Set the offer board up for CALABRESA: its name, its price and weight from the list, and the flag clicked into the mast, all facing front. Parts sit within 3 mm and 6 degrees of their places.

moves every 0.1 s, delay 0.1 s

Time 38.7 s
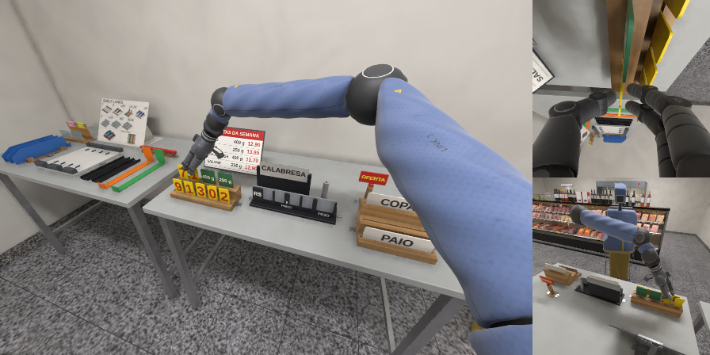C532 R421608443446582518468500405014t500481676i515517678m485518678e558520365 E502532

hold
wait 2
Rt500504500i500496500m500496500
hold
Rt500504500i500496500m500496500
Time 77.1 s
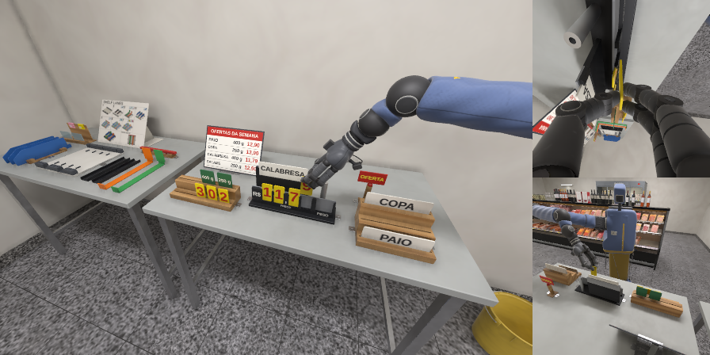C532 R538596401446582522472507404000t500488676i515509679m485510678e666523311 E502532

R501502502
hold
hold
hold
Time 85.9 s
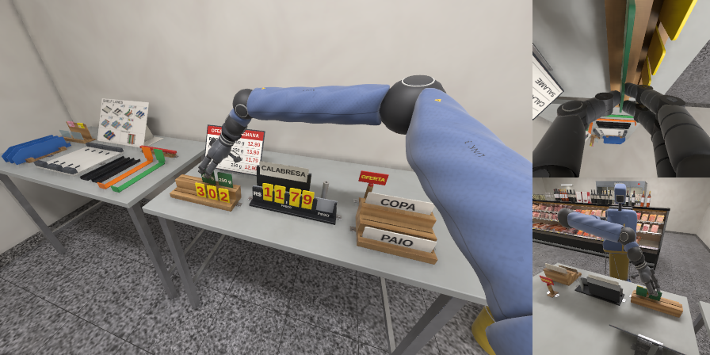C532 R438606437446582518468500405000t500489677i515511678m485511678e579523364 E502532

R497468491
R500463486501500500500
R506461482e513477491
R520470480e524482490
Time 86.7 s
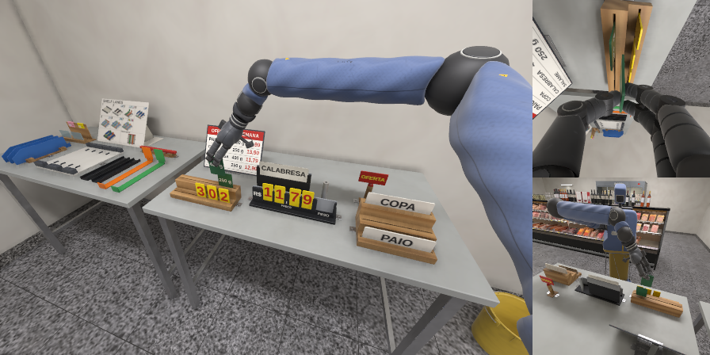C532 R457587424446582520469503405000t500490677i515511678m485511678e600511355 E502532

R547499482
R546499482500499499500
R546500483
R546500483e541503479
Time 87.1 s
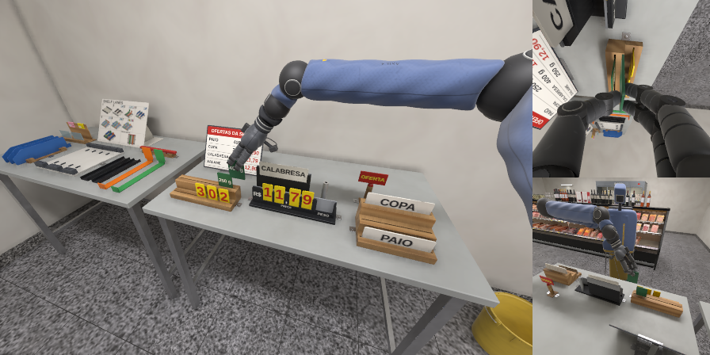C532 R477587417446582521470504405000t500490677i515511678m485511678e620513348 E502532

R546499483e540502477
R545499483500499499500e540504476
R545499483e539506475
R544500483e538506474
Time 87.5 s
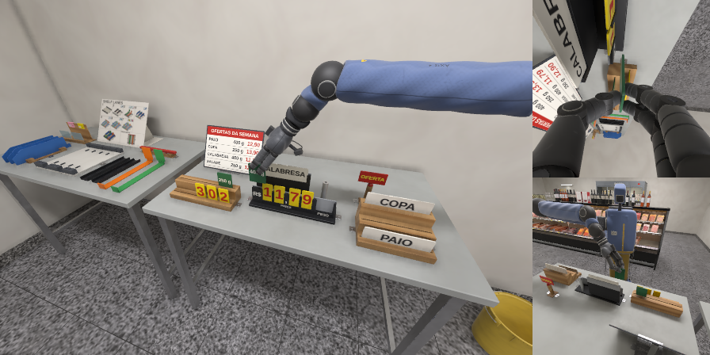C532 R497587410446582521470504405000t500490677i515511678m485511678e638514337 E502532

R543499484500499499500e537506473
R543499484e536507472
R543499484e536508470
R543499484500500500500e534507468
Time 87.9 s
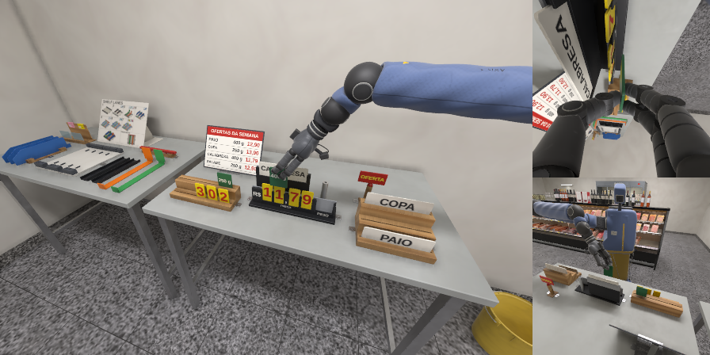C532 R516588404446582521471505405000t500490677i515511678m485511678e653516324 E502532

R542498484
R542498484501499499500
R542499485
R541500485t500511495m500490496
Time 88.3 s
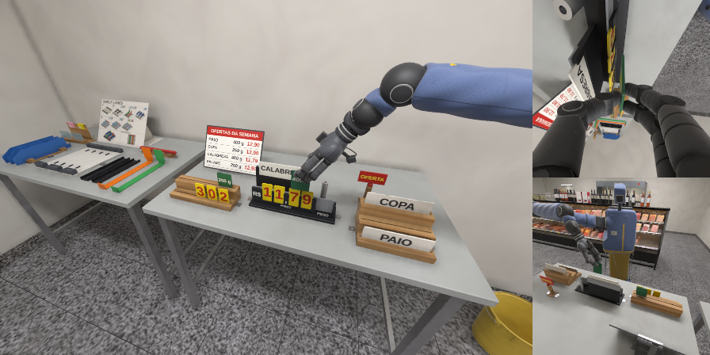C532 R535587397446582522471507404000t500490677i515511678m485511678e666520310 E502532

R540501486e526509467
R536506491500500499500e521509472
R529514498e515513482
R520519504e509513491
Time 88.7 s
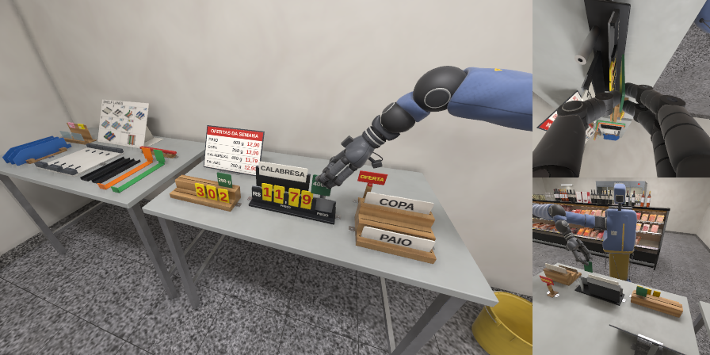C532 R550591394447582522471507404000t500489677i515511678m485511678e675524299 E502532

R511518507e504510498
R504512506e502508501
Re501505501
hold
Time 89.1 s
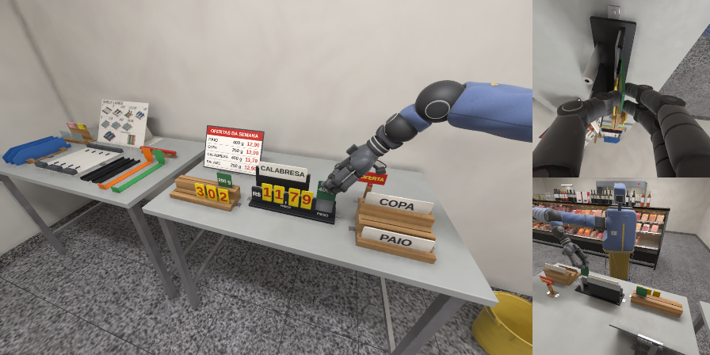C532 R554597397447582521471506404000t500489677i515511678m485511678e676527299 E502532

R499498498
hold
hold
R499502501
R499504503
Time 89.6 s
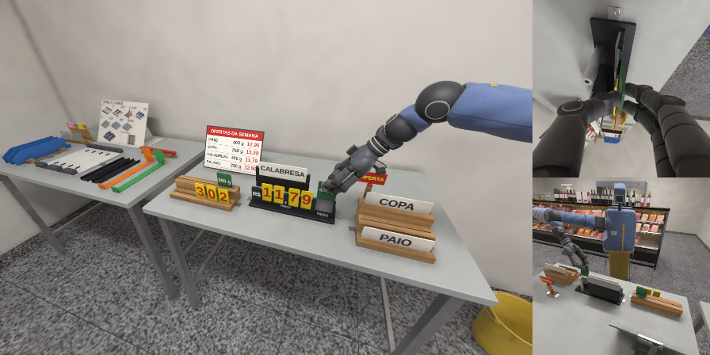C532 R554597397447582522471507404000t500489677i515511678m485511678e676527299 E502532

R500504504
R500502503501501500500
R500501502
R500501502501501499500
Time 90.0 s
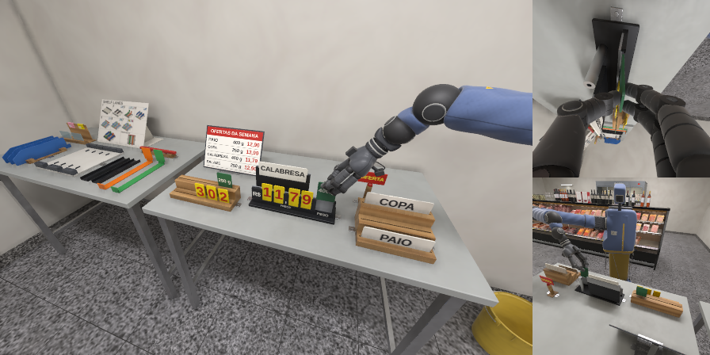C532 R554599398447582522471507405000t500489677i515511678m485511678e676528300 E502532

R499504501501501499500
R499507500501502500500
R500510500501503500500
R500513501502505500500e503507497
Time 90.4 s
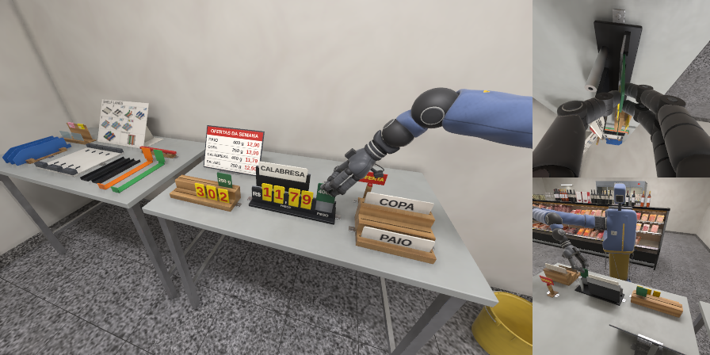C532 R555602399448582524469508405000t500489677i515511678m485511678e676530300 E502532

R499514501502505500500e503506497
R499514500502504499500
R499514499502502499500
R499513499503502499500
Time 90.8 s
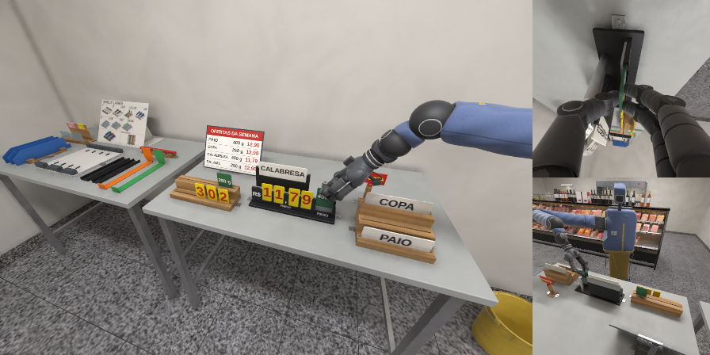C532 R555608400450582529463511408000t500489677i515511678m485511678e676532300 E502532

R499509499503503499500
R499505500502503500500
R499502500502502500500
hold
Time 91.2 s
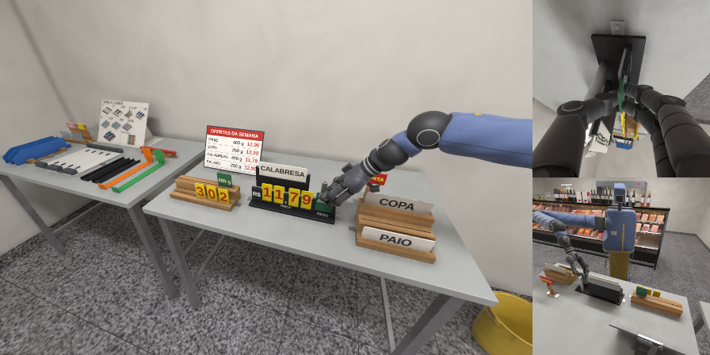C532 R555612400451581533460513409000t500489677i515511678m485511678e677534299 E502532

hold
hold
R499499500500500500500t500506498i500495499m500495498
Rt500499500i500499500m500499500
Rt500498500i500501500m500501500
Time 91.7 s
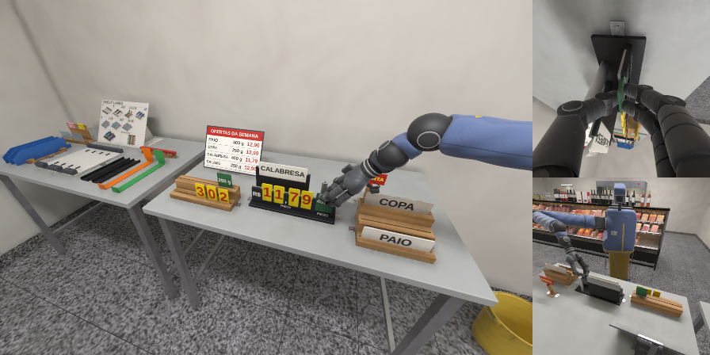C532 R555613400451581534460514409000t500489677i515511678m485511678e677534299 E502532

R499496500t500497500i500503500m500503500
R499488500t500497500i500504500m500504500
R498478499t500494500i500506500m500506500
R498465498e498486497
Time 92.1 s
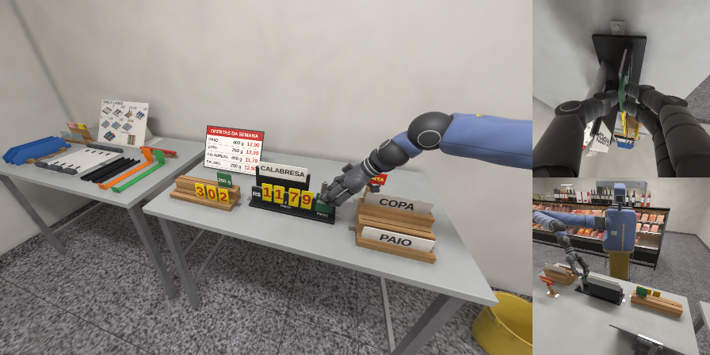C532 R555610400452581534460514410007t500485677i515515678m485515678e677533298 E502532

R501457499i500502500m500502500e498481495
R512458505499499500500
R526466511498498501500
R539480518497498502500
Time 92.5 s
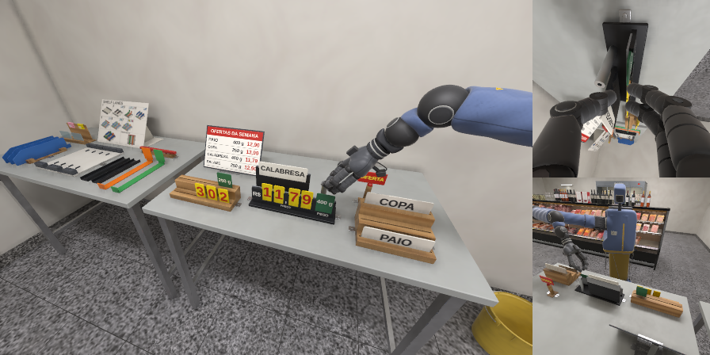C532 R559593402451581533461513409015t500481677i515518678m485518678e678526295 E502532

R545492521497497503500
R547499522497497503500e505505493
R548499521497497502500e502500496
R548497521497497502500
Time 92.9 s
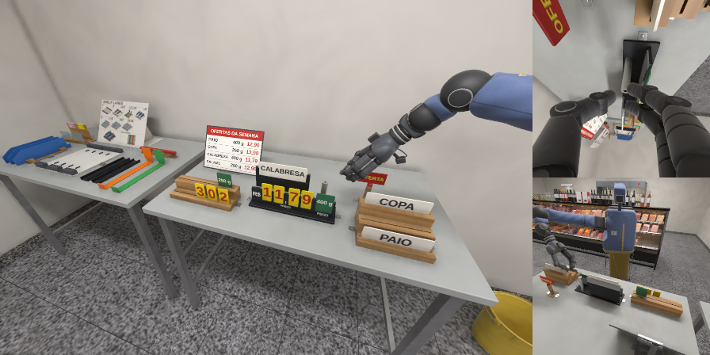C532 R578591411446580527464507407015t500481677i515518678m485518678e679527292 E502532

R547498521497497502500
R547499521498498502500
R544500520498498501500
R532505514498499501500
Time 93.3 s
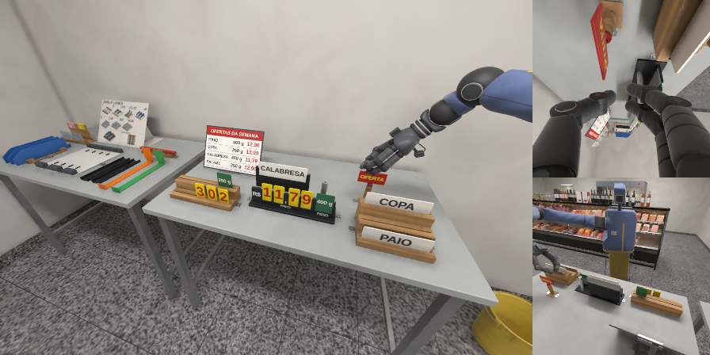C532 R599590420442579521468502405015t500481677i515518678m485518678e678527294 E502532

R517509508499499500500e496499507
R506508503
hold
hold
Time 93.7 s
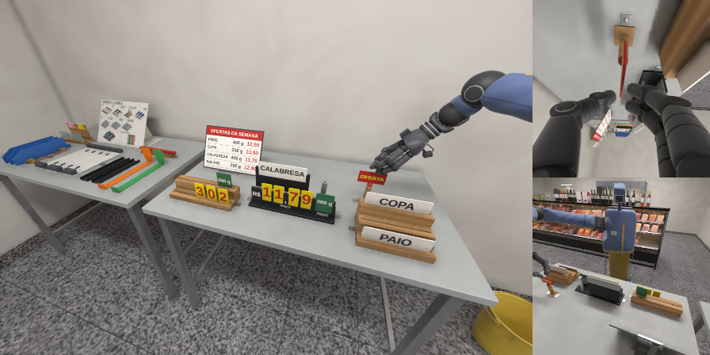C532 R606594423441579519470500405015t500481677i515518678m485517678e677527296 E502532

hold
R498505498500501500500
R498511497
R498515498
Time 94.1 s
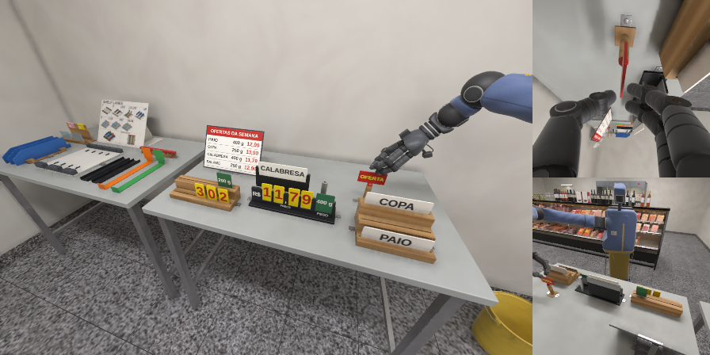C532 R606596423441579519469500405015t500481677i515518678m485517678e678528295 E502532

R498514499
R498514499
R499512499
R499511499
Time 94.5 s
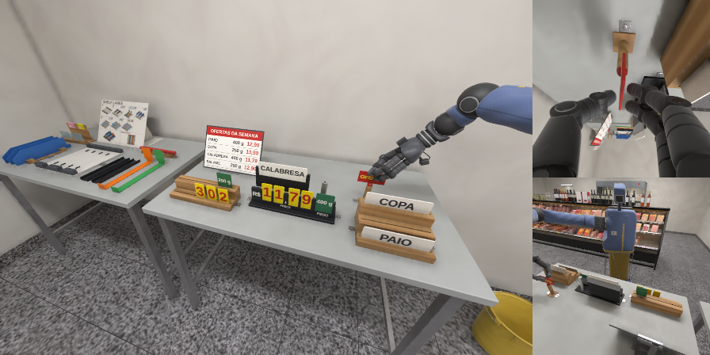C532 R605602423441579519469500405015t500481677i515518678m485517678e678531296 E502532

R499510498
R499506498
hold
hold
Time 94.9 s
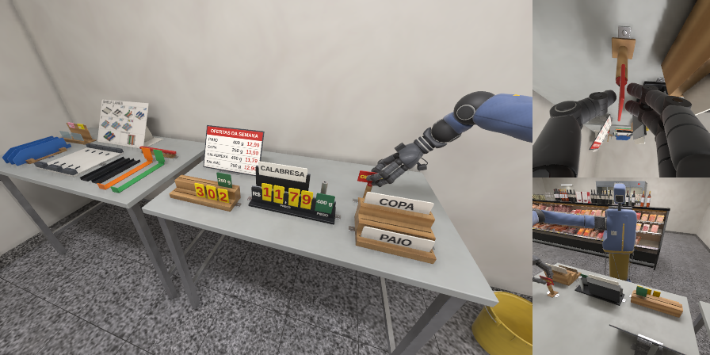C532 R605606423441579519469500405015t500481677i515518678m485517678e679533295 E502532

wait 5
Rt500507500i500494500m500495500
hold
Rt500507500i500494500m500495500
R499498499t500507500i500494500m500494500
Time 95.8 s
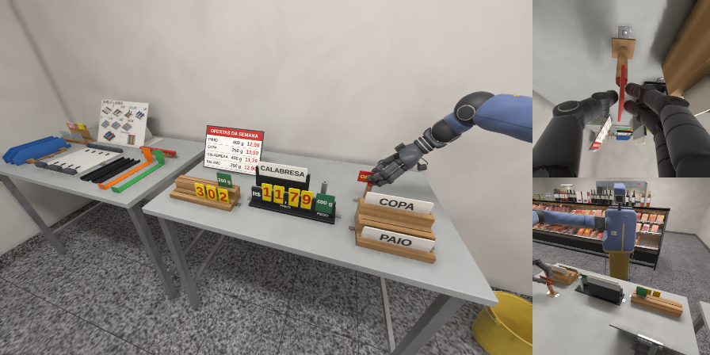C532 R605606423441579519469500405005t500486677i515513678m485514678e679533296 E502532

R499493499t500502499i500494499
R499484499t500505497i500496498m500497498
R498474496t500512494i500492496m500493496
R496466491t500519491i500489494m500489494e500487495
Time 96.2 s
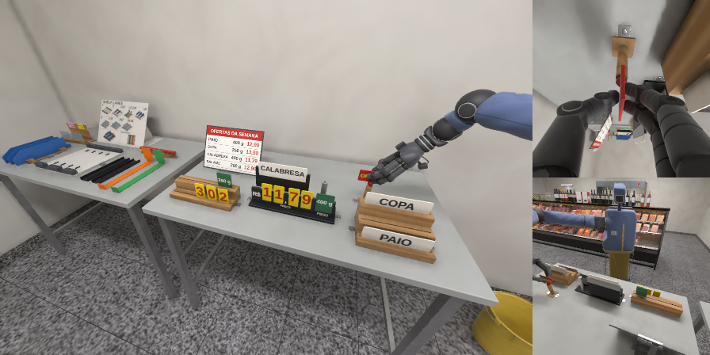C532 R606602423441579519469500405001t500487677i515511679m485511678e678531295 E502532

R492461487t500519491i500487494m500487494
R486458486
R473465487499499500500
R459479490498499500500
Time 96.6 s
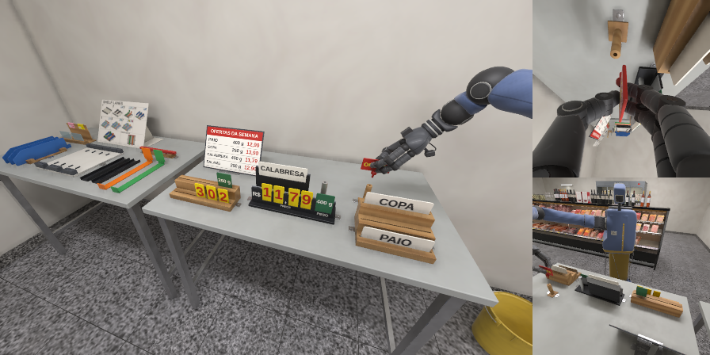C532 R601587418441579520469500405000t500489677i515511678m485511678e679526292 E502532

R450490493e492494512
R448497494499499501500
R449497494499499501500
R450499495
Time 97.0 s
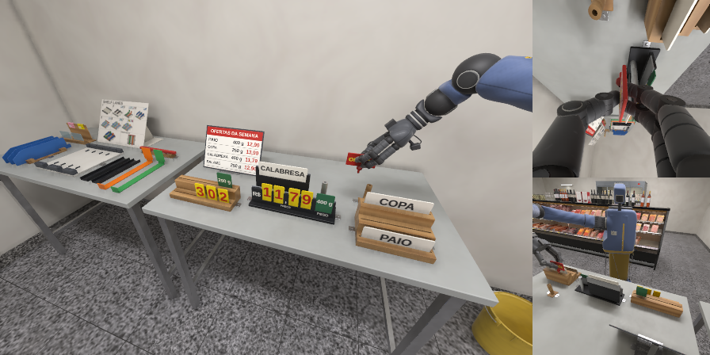C532 R581583415441579517470498405000t500489677i515511678m485511678e675524298 E502532

R451499495499499501500
R453500495499499501500e489499517
R461504496
R475512497
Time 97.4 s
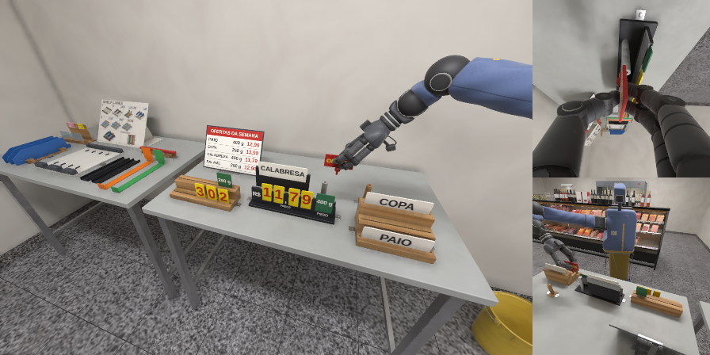C532 R561584413441579516471497404000t500489677i515511678m485511678e670523306 E502532

R488513498
R496507498
hold
hold
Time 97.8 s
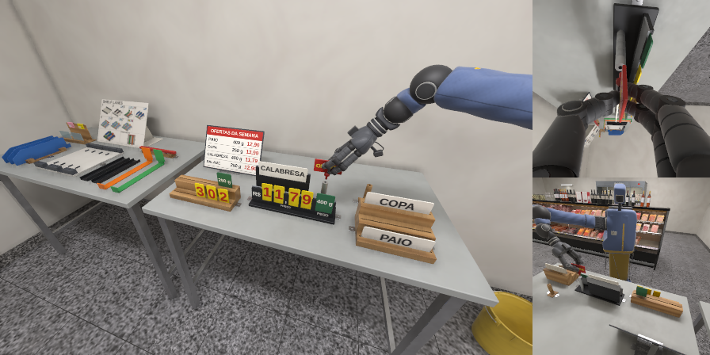C532 R557588413440579515471497404000t500489677i515511678m485511678e670525307 E502532

hold
R499500500t500526486i500479490m500480491
R500502500499500500500t500534478i500472485m500473486
R500504500t500535478m500472486
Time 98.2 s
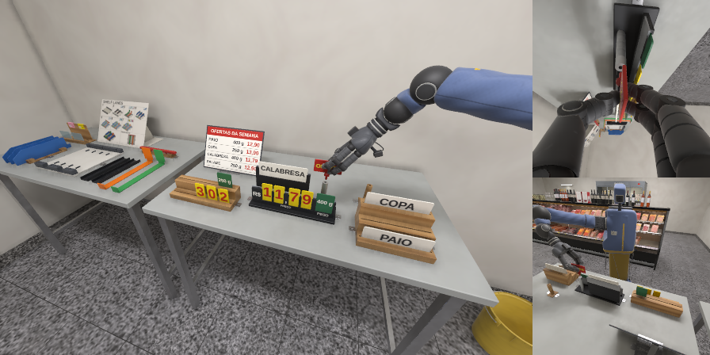C532 R557589413440579515471496404000t500490676i515511678m485511678e670525307 E502532

R500505500499500501500i500471485m500472485
R499505500
R499504499
R498502499
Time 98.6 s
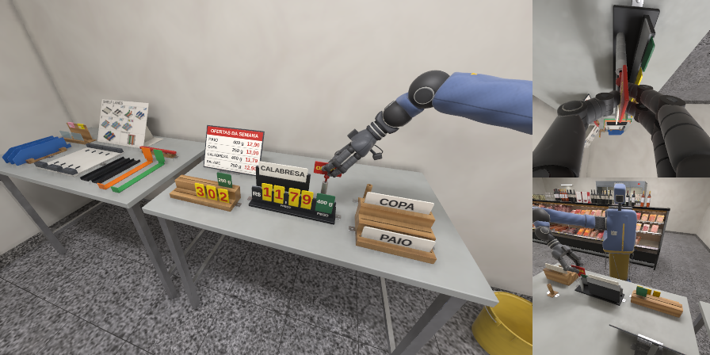C532 R557591413439578514471495404000t500490676i515511678m485511678e670527307 E502532

R497500499
R496499500
R497499500
R499501499
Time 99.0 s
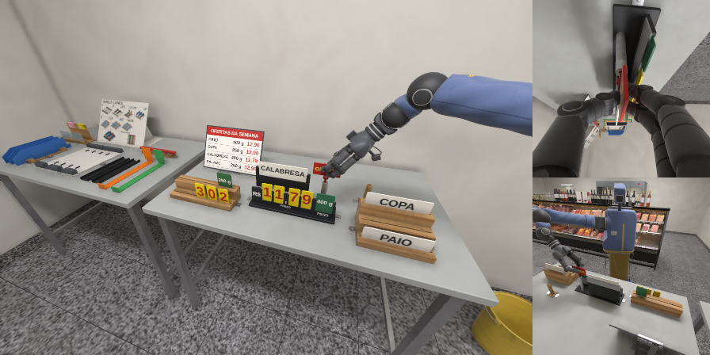C532 R556592414439578514471495404000t500490676i515511678m485511678e670527308 E502532

R500504498
R500507499
R499508499
R499508499
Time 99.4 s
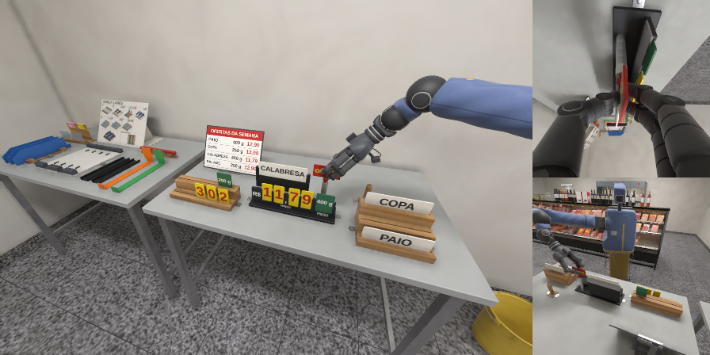C532 R556595414439578514471495404000t500490676i515511678m485511678e670528308 E502532

R499508499
R499507499
R499510499e501503500
R499512499
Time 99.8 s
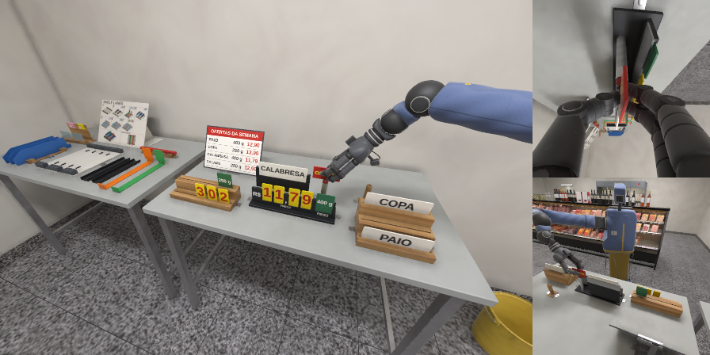C531 R557596414439578515471495404000t500491676i515511678m485511677e671529309 E502532

R499514499
hold
R499512499
R499508499
R499502499
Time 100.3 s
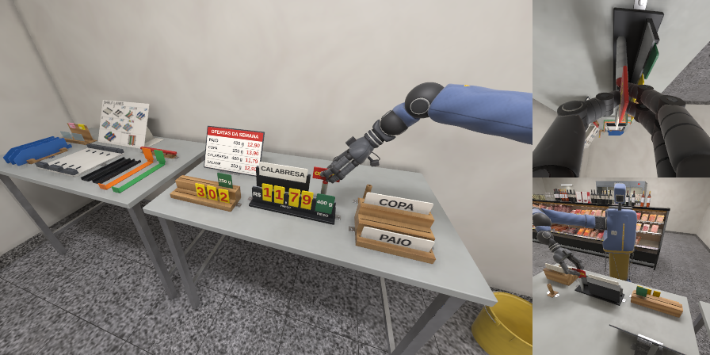C531 R557597415439578515471495404000t500491676i515511678m485511677e671529309 E502532

R499499498
R499497498
R499496498
hold
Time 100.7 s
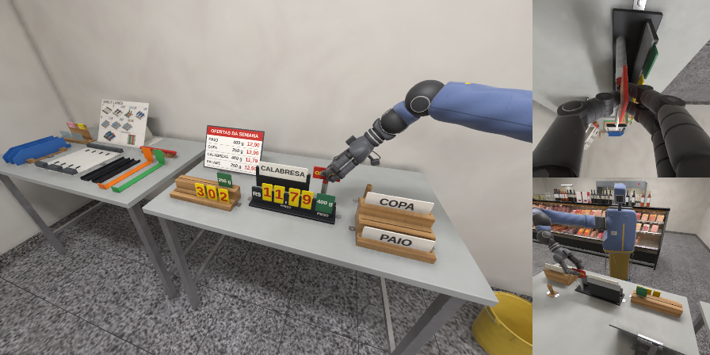C532 R557596413439578514471495404000t500490676i515511678m485511677e670528308 E502532

hold
R499497499t500519491i500485494m500486494
R499498499t500501500i500499500m500499500
Rt500499500i500501500m500501500
R499496499t500498499i500502499m500502499
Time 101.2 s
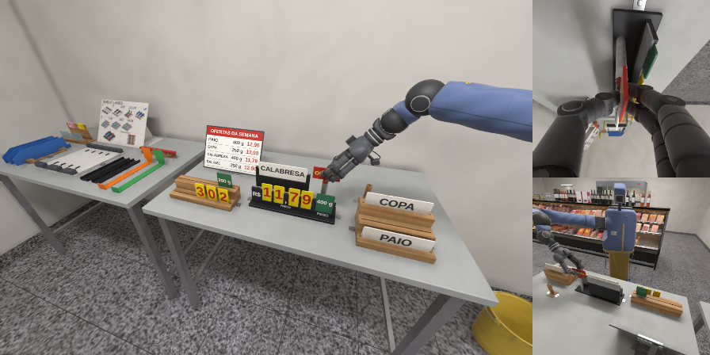C532 R557596413439578514471495404002t500488677i515512679m485513678e670528308 E502532

R500488498t500497499i500503499m500503499
R502479497t500492499i500507499m500508499
R505469494t500482500i500516500m500516500
R507462490501501499500t500479501i500519501m500520501e504486488
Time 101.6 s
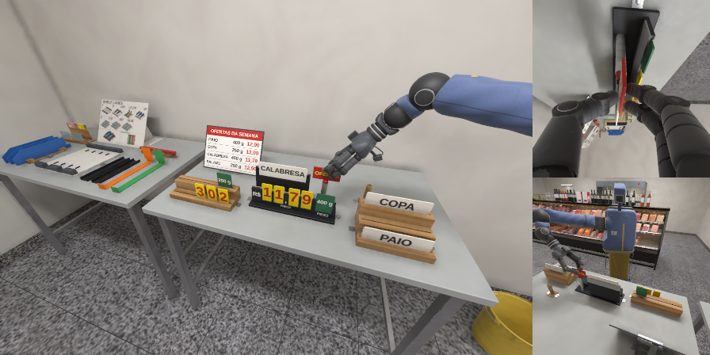C532 R558588412439578515471495405018t500480676i515520677m485520677e671526306 E502532

R510462478504503498500m500514501e513488474
R512466466508506497500i500508500e523496460
R514470459509507497500
R513473460509506497500
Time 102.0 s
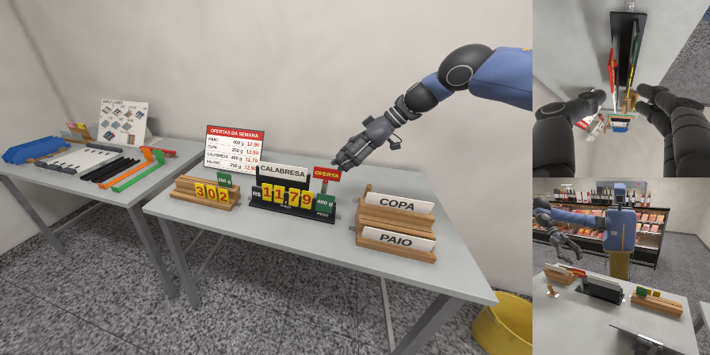C532 R564574401444578527463506407047t500464677i515534678m485534678e679523291 E502532

R510480469507505497500
R506486478504503498500
R501492489502501499500
R500497496
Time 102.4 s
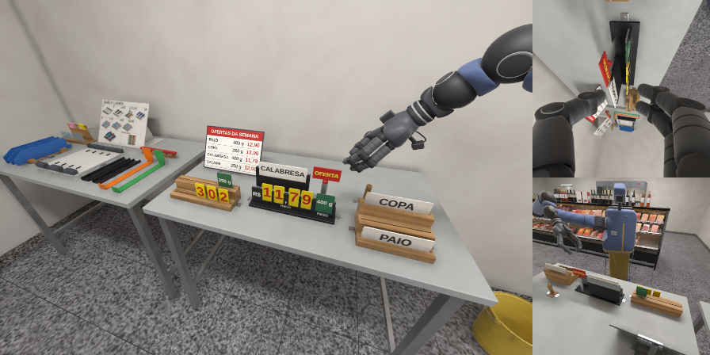C531 R567568391448577536459514410048t500464677i515534678m485534678e684524281 E502532

hold
R499499499
hold
hold
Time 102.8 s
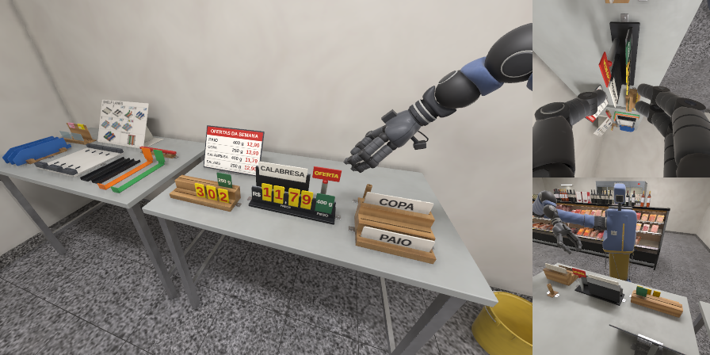C532 R567568391448577536459514410048t500464677i515534678m485534678e684524281 E502532

hold
hold
hold
hold
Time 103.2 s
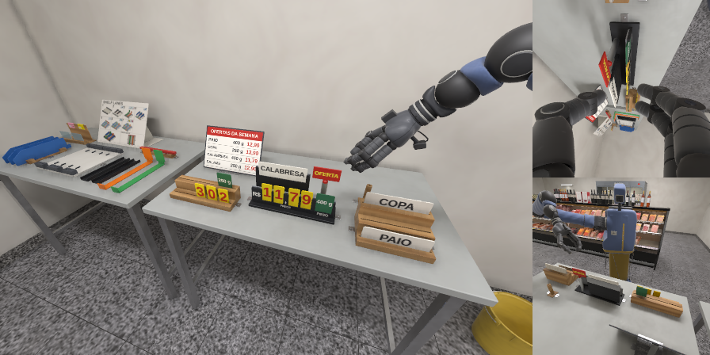C532 R567568391448577536459514410048t500464677i515534678m485534678e684524281 E502532

hold
hold
hold
hold
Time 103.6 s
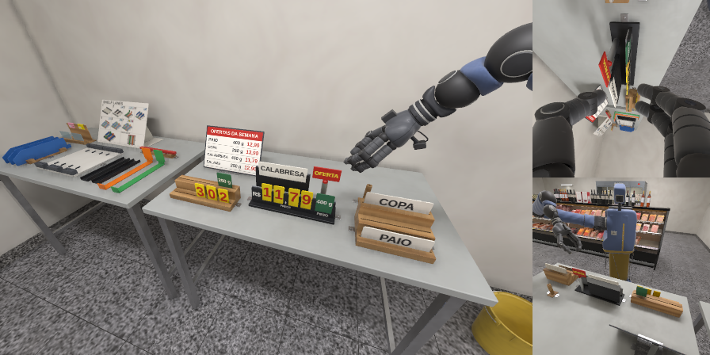C532 R567568391448577536459514410048t500464677i515534678m485534678e684524281 E502532

done
